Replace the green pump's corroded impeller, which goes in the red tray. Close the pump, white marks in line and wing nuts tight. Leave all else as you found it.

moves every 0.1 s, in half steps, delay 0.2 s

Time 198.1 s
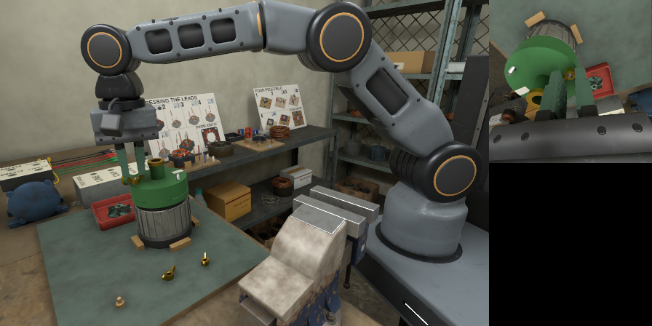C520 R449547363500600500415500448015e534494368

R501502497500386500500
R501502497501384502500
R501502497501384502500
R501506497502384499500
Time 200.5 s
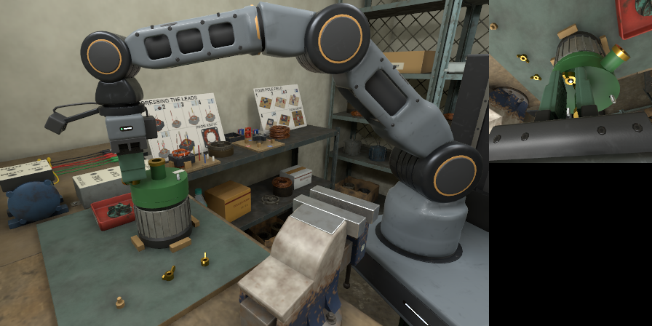C520 R449549363501600500458500591015e533494368

R501498497500384500500
R499502498500384500500
R499502498500386500500
R501502497500384500500
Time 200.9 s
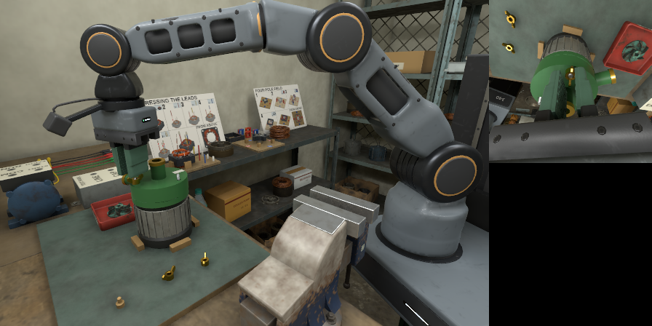C520 R449547363500600500406500533015e534494368

R501502497500384500500
R501500497500384500500
R501502497500384500500
R501502497501384502500
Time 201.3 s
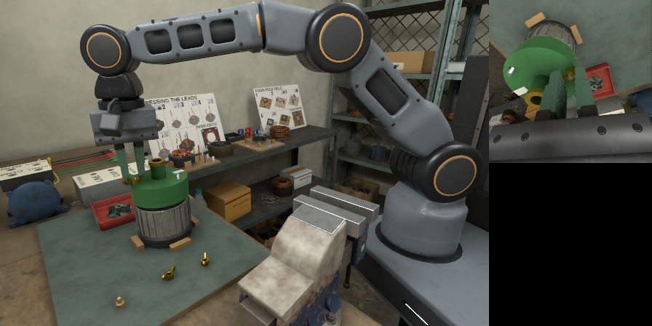C520 R449547363500600500414500448015e534494368

R501502497501384502500
R501500497500384500500
R499502498502384499500
R499508498501384502500
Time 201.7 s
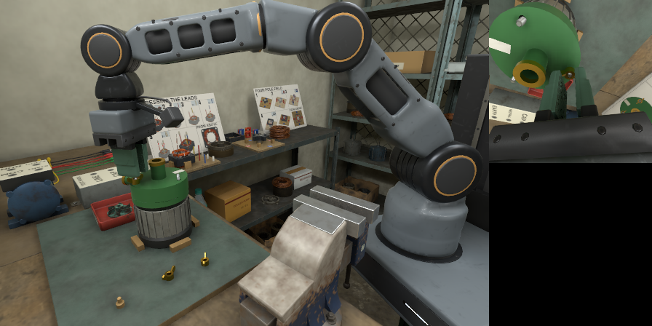C520 R449547363500600500497500400015e534494368

R501512497500394500500
R502508499500434500500
hold
hold
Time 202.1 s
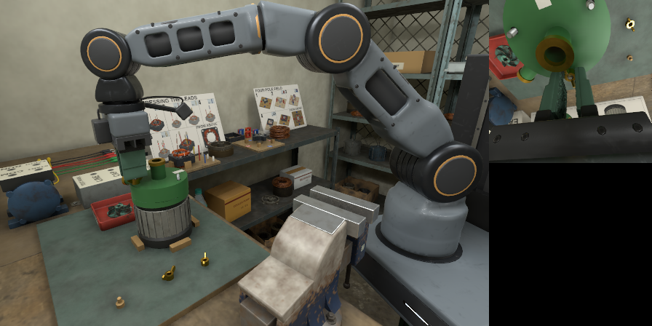C520 R449548363501600500562500422015e533494368

hold
R499504496502548499500
R501506497502598499500
R499506498500616500500
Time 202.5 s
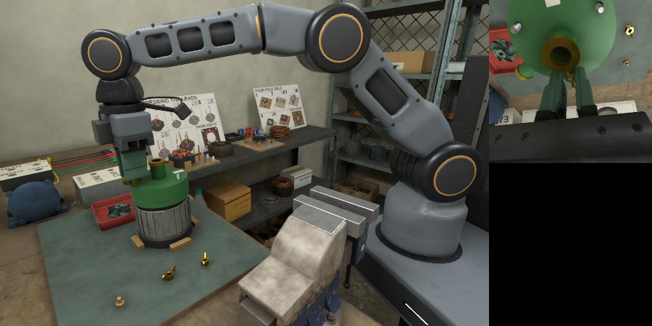C520 R449549363501600500554500416015e533494368

R501504497500616500500
R501502497500616500500
R501502497500616500500
R502502496500616500500
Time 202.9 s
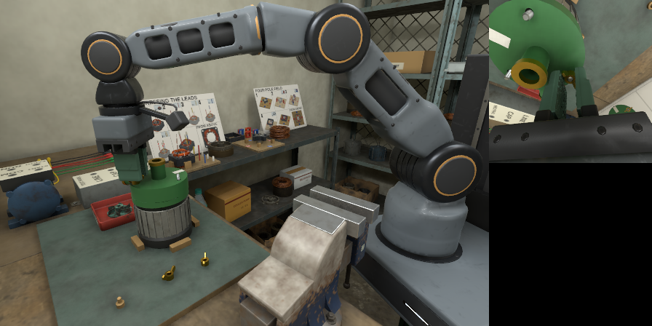C520 R448549363500600501480501402015e533494368

R499500496500616500500
R499500496500616500500
R499500496500618500500
R499502498500616500500
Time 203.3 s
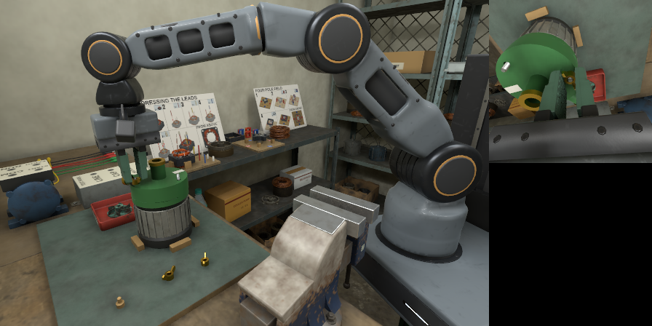C520 R449549363501600501411501454015e533494368

R499502498500616500500
R501502497500616500500
R499502498500616500500
R498502497500616500500
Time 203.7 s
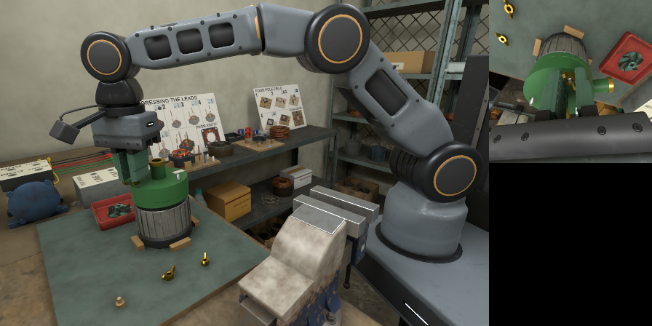C520 R449549363501600501408501540015e533494368

R499500498500600500500
R499494498501518502500
R501486497501430502500
R501488497500392500500
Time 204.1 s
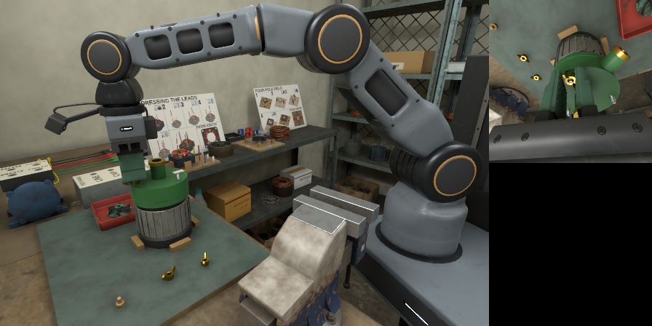C520 R448549363500600500453500588015e533494368

R501498497500384500500
R501502497500384500500
R501502497500384500500
R501502497500384500500
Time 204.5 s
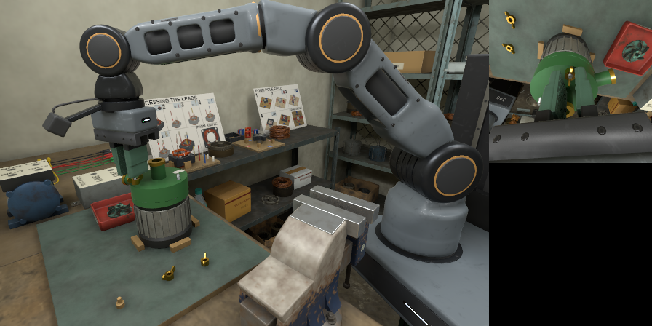C520 R449547363500600500403500523015e534494368

R501502497500384500500
R499500498500384500500
R499500498501384502500
R501502497501384502500
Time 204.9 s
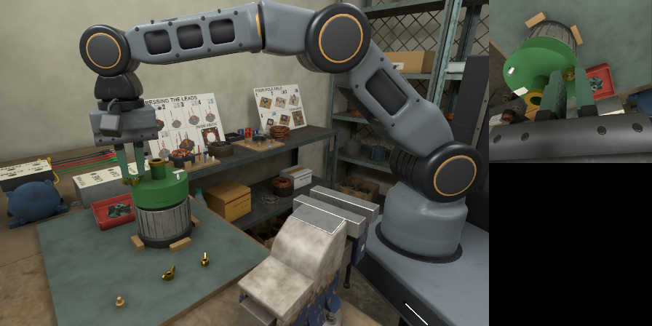C520 R449547363500600500415500448015e533494368

R501502497500384500500
R501502497500386500500
R502502499500384500500
R502506499501384502500
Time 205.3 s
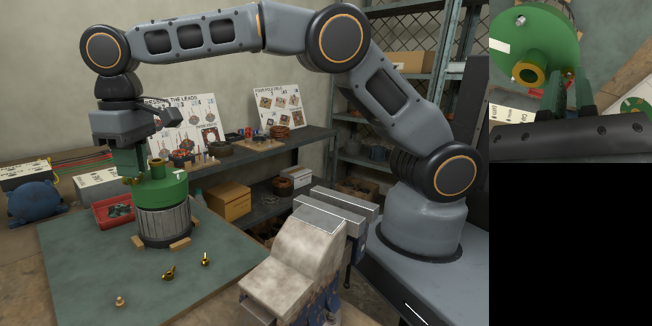C520 R449547363500600500497500400015e533494368

R499512498501402502500
R498512497502484499500
R501508497502570499500
R501506497500608500500
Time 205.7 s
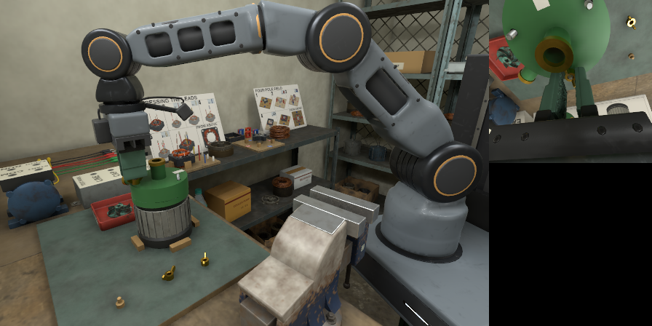C520 R449549363500600500556500417015e534494368

R501502497500616500500
R501502497500616500500
R501502497500616500500
R502502496500616500500
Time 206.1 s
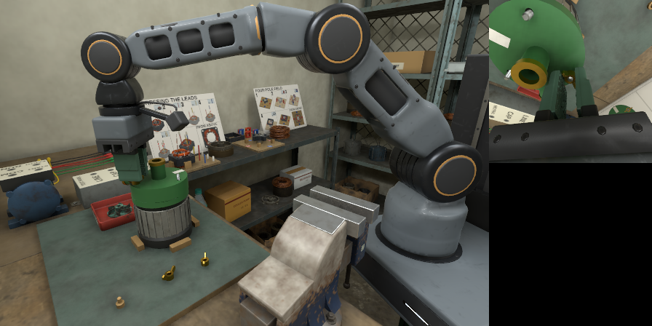C520 R448549363500600501479501402015e533494368

R499502496500616500500
R499502496500616500500
R499502496498618501500
R499502498498616501500
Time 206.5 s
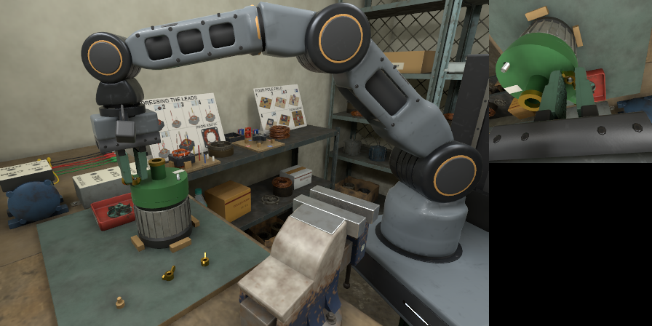C520 R449549363500600501411501454015e533494368

R499500498500614500500
R499500498500616500500
R501500497500616500500
R499502498500616500500
